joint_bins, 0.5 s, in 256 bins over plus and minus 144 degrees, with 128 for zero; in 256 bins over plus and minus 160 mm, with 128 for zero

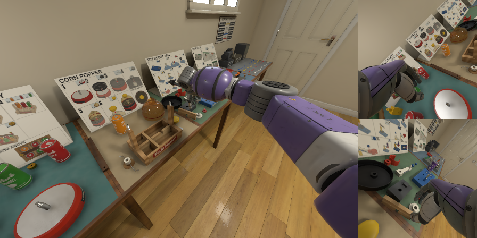R joints 110 37 -84 63 -134 82 -95, 682 -330 102, 0 0 -100, 58 -81 0, 32, tips 15 24 124, 24 70 126, 6 71 125, -10 40 66. L joints 133 86 -81 127 79 -79 42, 450 320 269, 0 0 -100, -100 0 0, 23, tips 15 -28 125, 23 -66 125, 6 -66 125, -10 -40 66. Torso joints 378. Base. Head -23 40. Camera 180 -33 486, 70 -30 -65, -39 -92 0

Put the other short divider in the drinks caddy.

124 127 127 125 126 123 129 85 128 128 128 128 128 128 128 128 128 128 128 128 128 128 128 128 128 128 128 63 128 128 128 128 128 128 128 128 128 128 128 128 128 128 128 128 128 128
